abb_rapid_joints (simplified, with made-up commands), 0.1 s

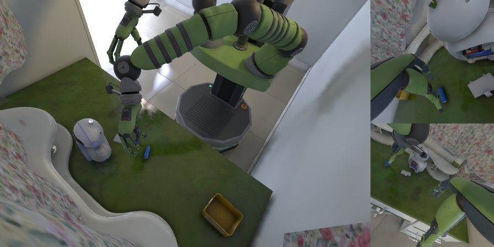R joints -12 11 -6 123 -66 21 57, 574 -231 163, 0 0 -100, 100 0 0, 118, tips 15 -28 141, 23 110 144, 6 110 144. L joints -29 69 -8 55 -62 67 74, 791 32 62, -9 34 -94, -89 -45 -8, 41, tips 16 -1 145, 15 -81 144, 6 -33 81. Torso joints 358. Camera 975 293 644, -50 -28 -82, -61 78 11
T_ROB_R: MoveAbsJ [-11.9,10.8,-5.8,123.4,-65.6,20.8,57.5], v10, fine, tool0;
T_ROB_R: g_MoveTo 118.1;
T_ROB_R: Set_thumb [15.1,-27.7,140.8];
T_ROB_R: Set_index [23.2,110.2,143.8];
T_ROB_R: Set_middle [6.2,110.4,143.8];
T_ROB_L: MoveAbsJ [-29.2,69.3,-8.0,55.0,-61.9,66.6,73.9], v10, fine, tool0;
T_ROB_L: g_MoveTo 41.1;
T_ROB_L: Set_thumb [15.7,-0.9,145.1];
T_ROB_L: Set_index [15.5,-80.7,143.6];
T_ROB_L: Set_middle [6.3,-33.4,80.9];
Set_torso [358.2];

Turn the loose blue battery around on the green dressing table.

T_ROB_R: MoveAbsJ [-11.9,10.8,-5.8,123.4,-65.5,20.8,57.4], v10, fine, tool0;
T_ROB_L: MoveAbsJ [-29.1,69.5,-8.7,56.9,-62.7,64.7,75.9], v150, fine, tool0;
T_ROB_L: g_MoveTo 40.3;
T_ROB_L: Set_thumb [15.4,-1.0,144.4];
T_ROB_L: Set_index [15.5,-80.8,143.6];
T_ROB_L: Set_middle [6.3,-32.8,81.0];
